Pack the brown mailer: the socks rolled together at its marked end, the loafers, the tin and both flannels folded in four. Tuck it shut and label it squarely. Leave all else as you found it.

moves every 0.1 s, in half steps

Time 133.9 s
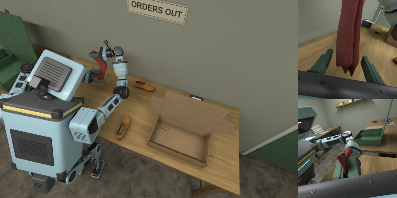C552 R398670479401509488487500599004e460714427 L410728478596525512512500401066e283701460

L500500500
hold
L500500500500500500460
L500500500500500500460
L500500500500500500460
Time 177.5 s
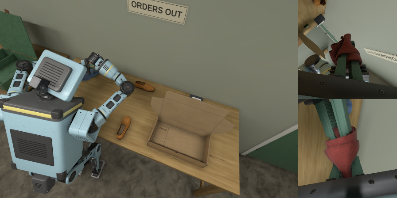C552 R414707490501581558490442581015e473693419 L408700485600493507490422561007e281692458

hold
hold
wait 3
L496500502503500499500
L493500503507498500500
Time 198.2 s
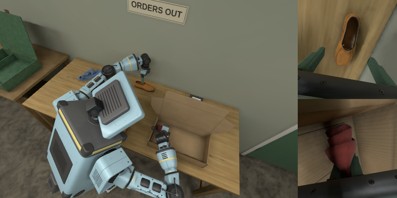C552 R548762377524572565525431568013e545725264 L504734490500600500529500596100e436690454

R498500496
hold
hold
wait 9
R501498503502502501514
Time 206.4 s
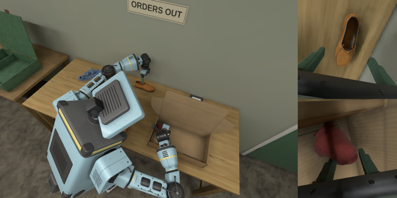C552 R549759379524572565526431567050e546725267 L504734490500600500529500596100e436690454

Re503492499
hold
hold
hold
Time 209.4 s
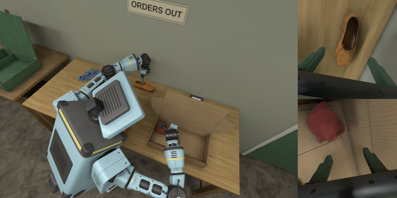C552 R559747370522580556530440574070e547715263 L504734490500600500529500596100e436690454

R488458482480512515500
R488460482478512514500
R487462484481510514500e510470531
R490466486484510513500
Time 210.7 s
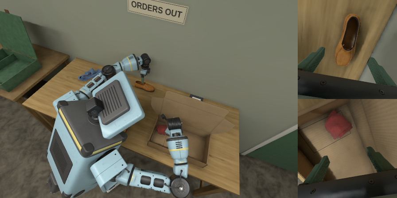C552 R553733364512594531553468579094e550706274 L504734490500600500529500596100e436690454

R457498502495522507500
R447496503494528508500
R444496503496530509500
R444498503495530511500
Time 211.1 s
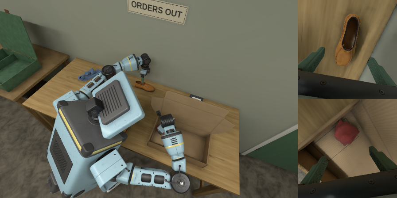C552 R541732365512596525570474567096e551705279 L504734490500600500529500596100e436690454

R446498502495530511500
R443498502493530510500
R443496502493530510500
R443496505495530511500e502482533
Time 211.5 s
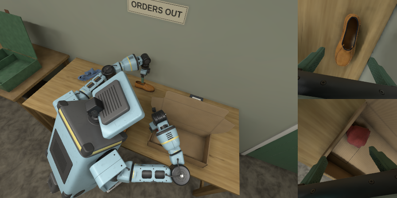C552 R530731365509598518584482552096e552704287 L504734490500600500529500596100e436690454

R441498506495530511500e501468527
R439502504495530511500e499468530
R437504508494530508500
R433506513493530507500
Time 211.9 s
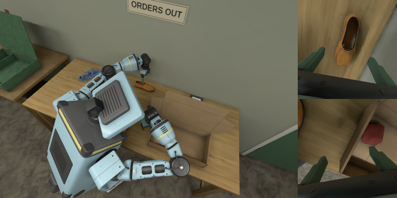C552 R515732367506599512595491529096e552698295 L504734490500600500529500596100e436690454

R431508516493530507500
R427512515494530505500
R426514517494532505500
R426514517494532505500
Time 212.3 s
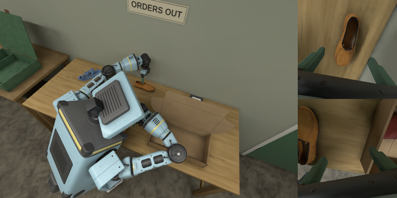C552 R498734370503600505600496506096e549696310 L504734490500600500529500596100e436690454

R427516518494532505500
R424518519494530505500
R422524519494528505500
R420528521498524503500e468500568
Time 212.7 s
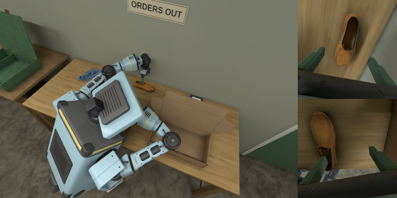C552 R481739374501600500599499484096e543695326 L504734490500600500529500596100e436690454

R424530519501520503500e463500565
R433530517500516500500e465502558
R449526514500512500500
R463518511502508501500
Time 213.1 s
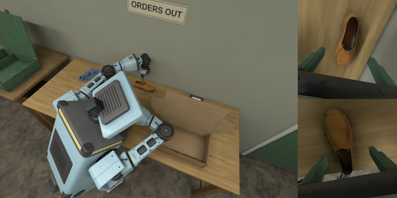C552 R468745377500600500596499473096e536696339 L504734490500600500529500596100e436690454

R481510504502504501500
hold
R500500500
hold
L500502500
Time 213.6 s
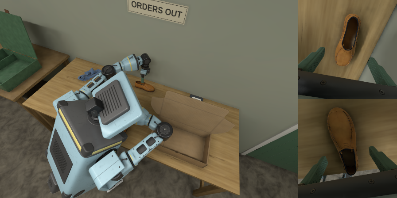C552 R466746378500600500596500471096e534696341 L504734490500600500529500596100e436690454

R500508500 L500514500
R500516500 L500526500
R500526500 L500540500
R499532502 L503550499
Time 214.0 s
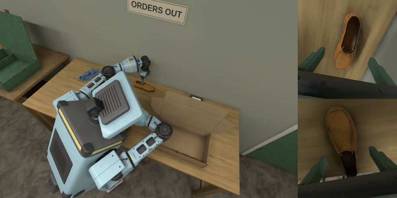C552 R466749378500600500596500472096e534698341 L504740490500600500529500596100e435693455

R499534502 L503556499
R500534500 L502556501
R498534499 L502554501
R497532501 L502552501
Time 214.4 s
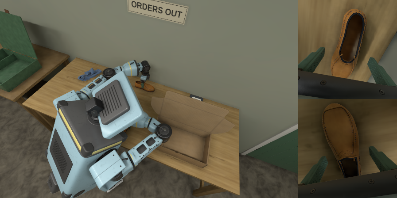C552 R466758378500600500596500472096e534703342 L504753490500600500529500596100e435700456

R499530502 L502550501
R500528500 L503544499
R500520500 L501534498
R500514500 L500522500
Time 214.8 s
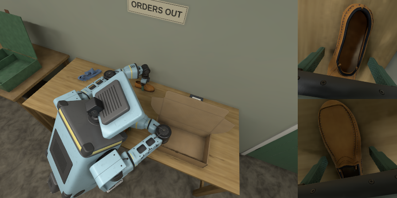C552 R465763378500600500596500472096e534707342 L505762490500600500529500596100e436705456

L499512502
R500502500 L500504500
hold
hold
R500500500499500502493 L500500500500500500493
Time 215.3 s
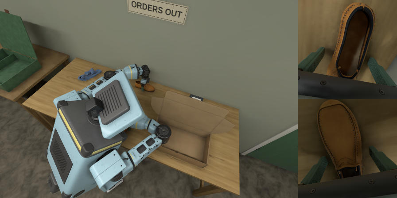C552 R465764378500600500596500472096e534707342 L505763490500600500529500596100e436706456

hold
R500500500500502500493 L500500500500500500493
hold
R500500500500500500493 L500500500500500500493
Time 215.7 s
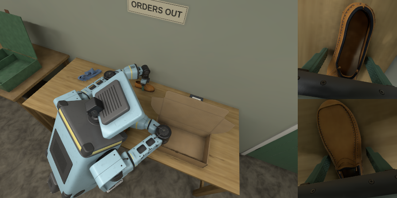C552 R465764378500600500596500471082e534707342 L505763490500600500529500596086e436706456

hold
R500500500500500500493 L500500500500500500493
hold
R500500500500500500493 L500498500500500500493
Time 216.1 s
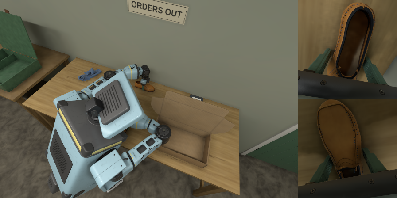C552 R465764378500600500596500471068e534707342 L505763490500600500529500596072e436706456

hold
R500500500500500500493 L500500500500500500493
Le500492500
hold
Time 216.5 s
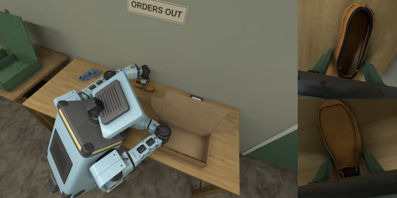C552 R465764378500600500596500471062e534707342 L505763490500600500529500596063e436705456

R500500500500500500493 L500500500500500500493
hold
R500500500500498500493 L500500500500500500493
hold
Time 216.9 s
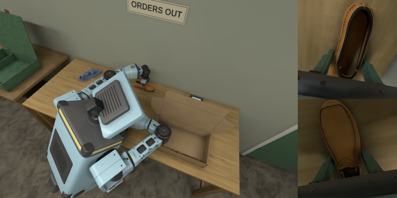C552 R465764378500600500596500471059e534707342 L505763490500600500529500596060e436705456

R500500500500500500500
R500498500 L500496500
R500484500 L500482500500500500504
R500468500 L500462500
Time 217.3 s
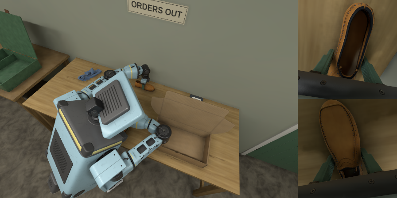C552 R466761378500600500596500471059e534707342 L505761490500600500529500596059e436704456

R503452499 L500440500
R509440497 L498426499
R519438496 L492426494500504500500
R531444497500502500500e514462476 L483436489500508500500
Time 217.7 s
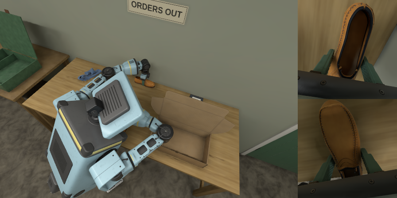C552 R469749378500600500596500471059e536700340 L503746489500600500531500595059e434697457

R540450498 L475456483500516500500
R546454497500502500500 L469474479500524500500
R549460495 L464484475499528502500e449484526
R552462494498502499500 L460488473497528501500
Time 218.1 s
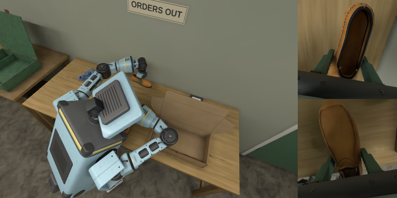C552 R478740377499600500595501470059e540695332 L497741485500600500545500589059e424693462

R554466491498504499500 L459490472498528499500
R557472491 L459490472500528500500
R559480487501502498500 L459492472499528502500
R561486486 L459492472499528502500
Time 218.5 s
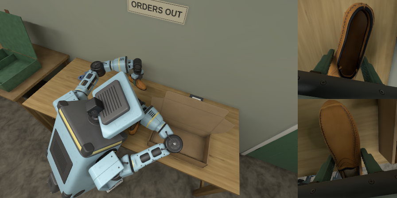C552 R492734375500600500595500468059e545693322 L487739478500600500566500575059e413692466

R560492483 L459492472500528500500
R561498481 L459490472498528499500
R561500481500502500500e515496442 L460490473497526501500e457492507
R561498481e512478440 L460492473499526502500
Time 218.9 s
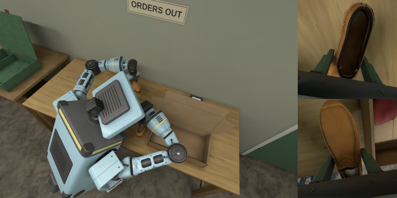C552 R506733371500600500594500467059e549694310 L478737472500600500580500560059e403692469

R561498481e507482444 L459492472500528500500
R560500480 L459492472500528500500
R561500481 L459492472499528502500
R561498481500502500500 L460490473499528502500
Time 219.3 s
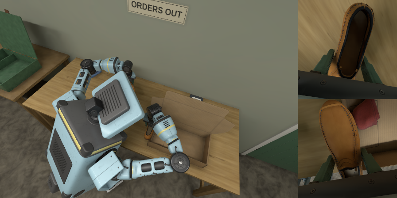C552 R520734366500600500594500467059e551693298 L469736465500600500591500541059e394691470

R561498481 L459490472500528500500
R561498481 L459490472500528500500
R561498481 L459492472499528502500
R561498481500502500500 L460492473499526502500
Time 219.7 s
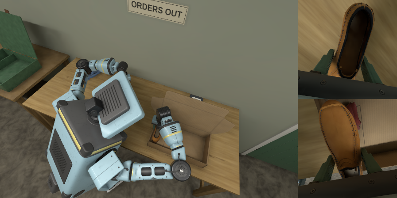C552 R534733362500600500594500466059e551695289 L460734459500600500598500520059e386692470

R561498481 L459490472500526500500
R561500481 L459490472498528499500
R561500481 L459492472498528499500
R560498483 L460492473499526502500
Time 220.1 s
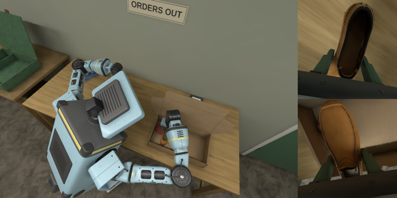C552 R546734359500600500594500465059e551696283 L452732454501600500600499501059e378692470

R556498482e498496484 L464492475499526502500
R549498485500502500500e498494484 L467492477500522500500e475498495
R537498489 L474494482500518500500e479496495
R527498492 L482494488500512500500e485498497
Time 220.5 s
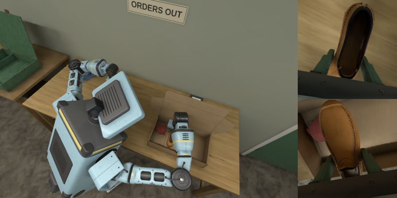C552 R557733355500600500594500465059e551696280 L444731448500600500599500483059e372692469

R515500496 L492498494500506500500e494498498
hold
L500500500
hold
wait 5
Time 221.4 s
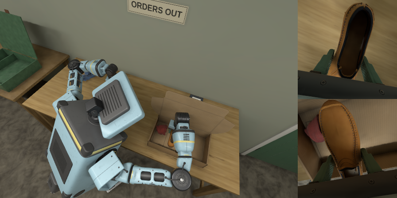C552 R559733355500600500594500465059e551696280 L443731448500600500598500481059e371692468

R499512504
R499526509
R499540512
R499550512
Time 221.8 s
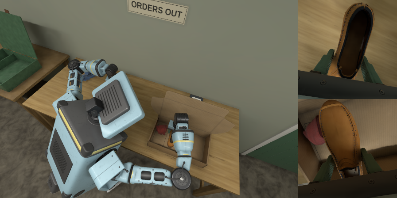C552 R559739357500600500594500465059e551698281 L443731448500600500598500482059e371692468

R500554510
R501554506
R501554503
R499554502
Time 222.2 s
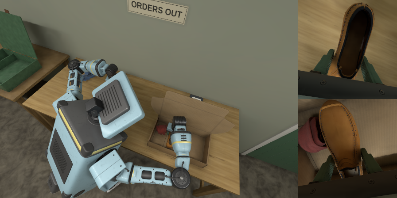C552 R559751358500600500594500465059e551704281 L443731448500600500598500481059e371692468

R500552500
R500546500e500512500
R500534500
R500522500
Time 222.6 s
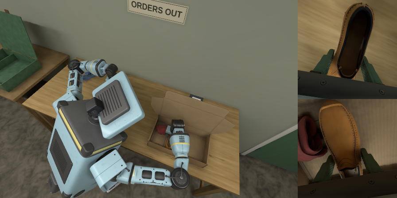C552 R559762358500600500594500465059e551707281 L443731448500600500598500481059e371692468

R500510500
hold
hold
R500500500500500500511
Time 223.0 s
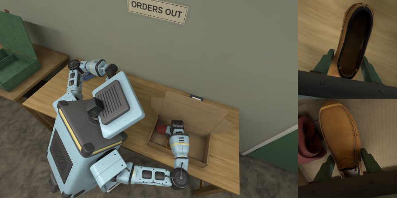C552 R559763358500600500594500465059e551708281 L443731448500600500598500481059e371692468

hold
hold
hold
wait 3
R500478500
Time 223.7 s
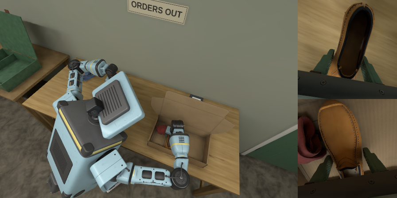C552 R559763358500600500594500465070e551708281 L443731448500600500598500481059e371692468

R500454500
R498432499
R498418499
R497416493500506500500
